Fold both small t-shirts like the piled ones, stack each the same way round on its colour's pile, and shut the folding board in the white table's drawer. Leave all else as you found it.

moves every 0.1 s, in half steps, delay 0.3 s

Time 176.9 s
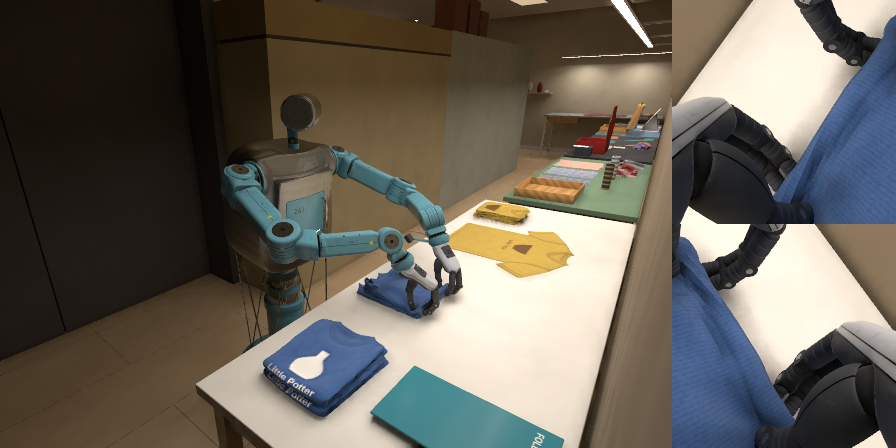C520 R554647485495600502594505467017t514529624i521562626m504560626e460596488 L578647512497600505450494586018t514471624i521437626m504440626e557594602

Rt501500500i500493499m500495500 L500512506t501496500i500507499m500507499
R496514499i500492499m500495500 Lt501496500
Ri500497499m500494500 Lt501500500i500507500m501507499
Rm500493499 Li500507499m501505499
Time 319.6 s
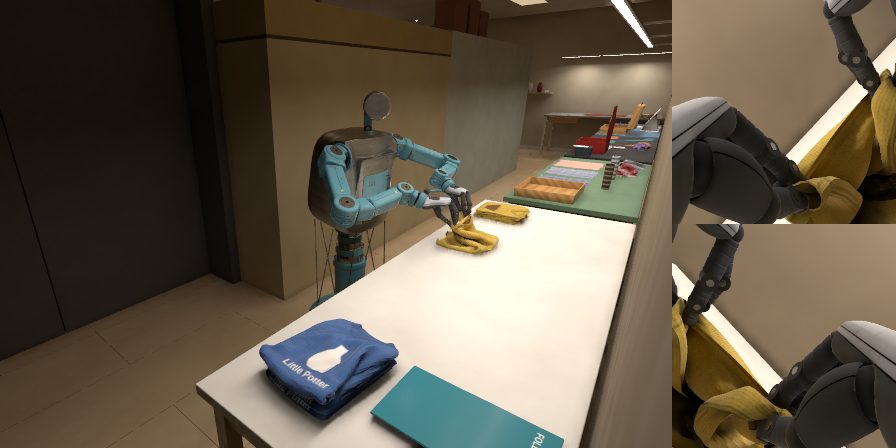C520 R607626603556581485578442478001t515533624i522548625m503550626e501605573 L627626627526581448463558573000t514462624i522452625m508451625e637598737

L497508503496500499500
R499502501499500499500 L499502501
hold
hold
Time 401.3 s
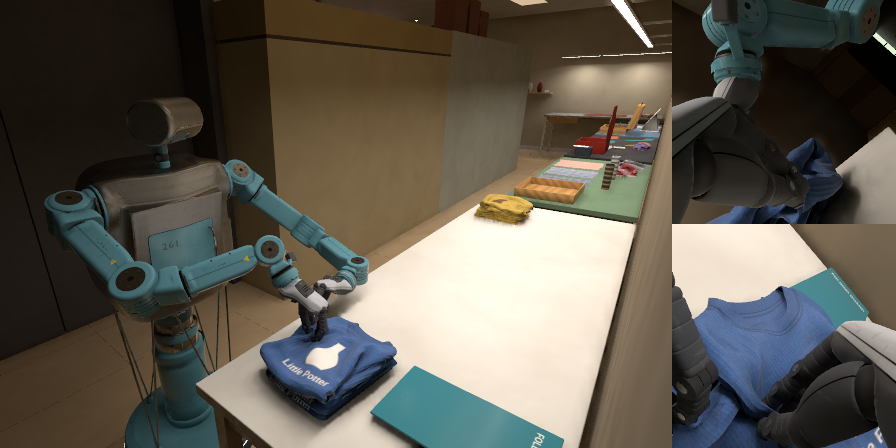C520 R481636442500600500587500451004t515535626i522553626m504554626e392598429 L479639462460564434533577555000t513456625i522453624m506447626e470618563

Rt501521493i499487495m500494496
Rt503533487i498480491m501491494
Rt504540482i497475488m501487493
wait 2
Rt505539481
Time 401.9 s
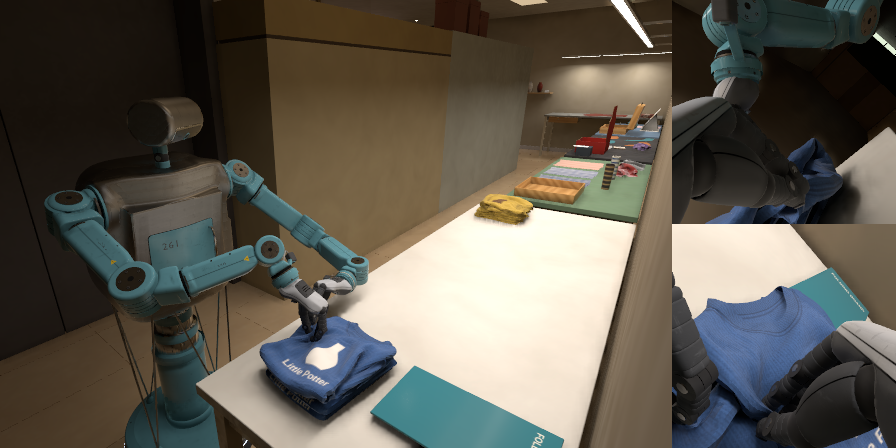C520 R481636442500600500587500451002t515536626i521552626m503553626e392598429 L479639462460564434533577555000t513456625i522453624m506447626e470618563

Ri497475487
R500500497
R500496497
R503492497500498500500
R503488497
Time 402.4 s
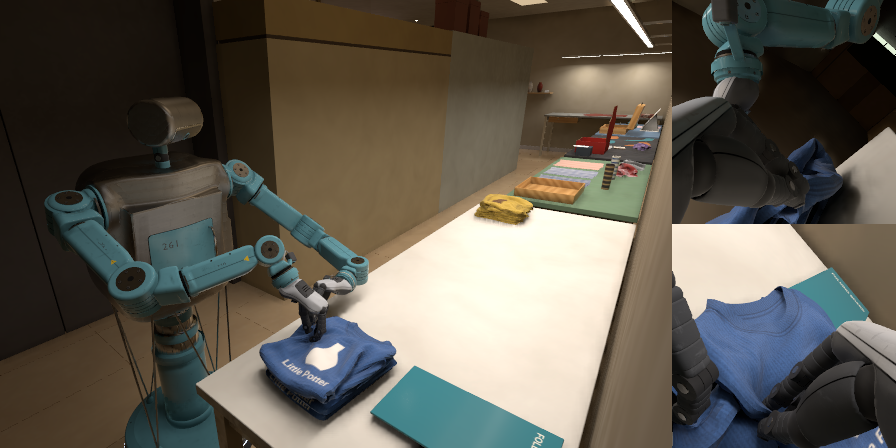C520 R481636442500600500587500451001t514536626i522552626m501552626e392598429 L479639462460564434533577555000t513456625i522453624m506447626e470618563

R504484499
R506480497500498500500
R506478494
R506478494500498500500
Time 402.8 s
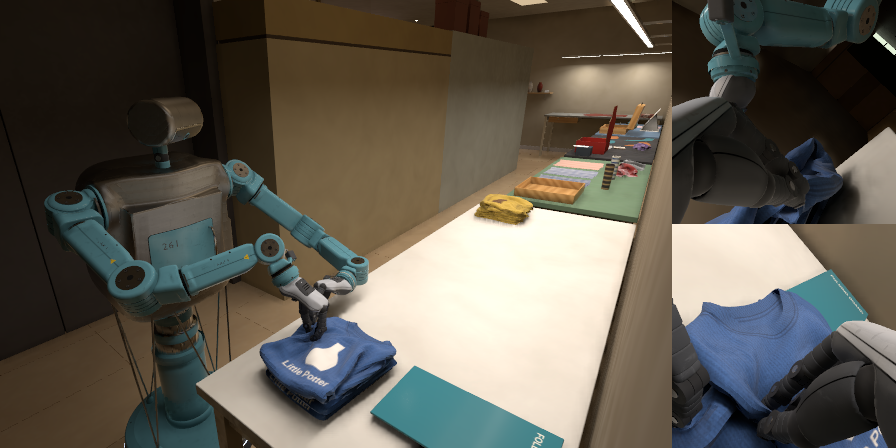C520 R482633441500600500587500451002t515536626i522552626m501553626e392597428 L479639462460564434533577555000t513456625i522453624m506447626e470618563

R504480496500498500500
R504482496500498500500
R504486496500498500500
R503490497
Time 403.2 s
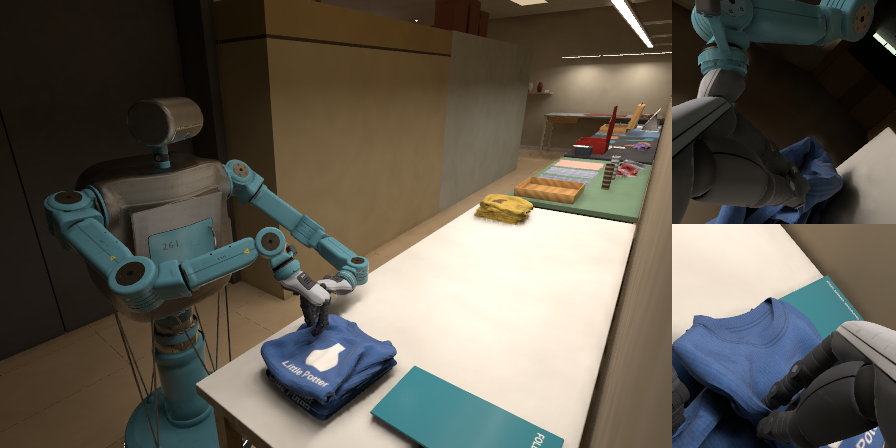C520 R483629440500600500588500453002t515536626i522552626m501553626e393594428 L479639462460564434533577555000t513456625i522453624m506447626e470618563

R501492499
hold
hold
hold
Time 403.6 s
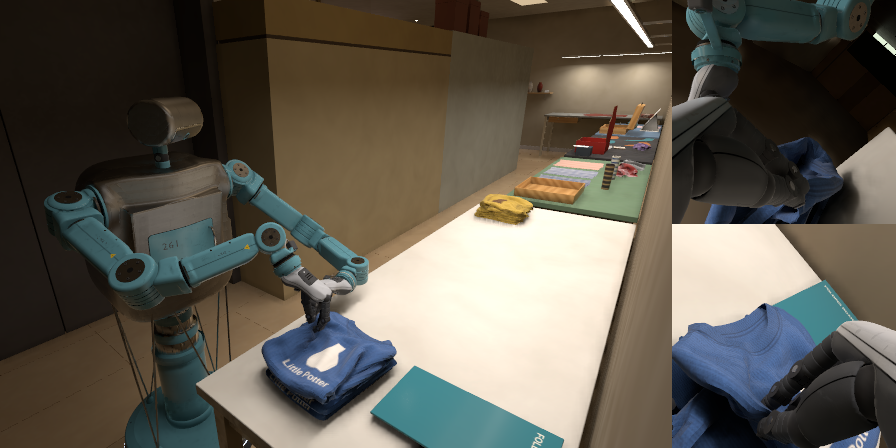C520 R483626440500600500589500453002t515536626i522552626m501553626e393593428 L479639462460564434533577555000t513456625i522453624m506447626e470618563

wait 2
R503498500503498497500
R506492497506498497500
R506488494511500497500
R507484493515502495500
R508482489517502494500
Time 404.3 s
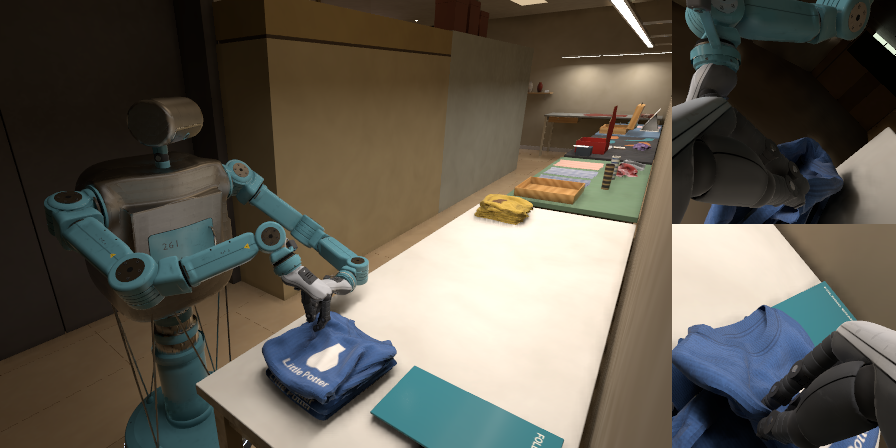C520 R484626440501600501589500454002t515536626i522552626m501553626e393592428 L479639462460564434533577555000t513456625i522453624m506447626e470618563

R511478488520500494500
R514478488521500493500
R514480488521500493500
R513482490521500495500
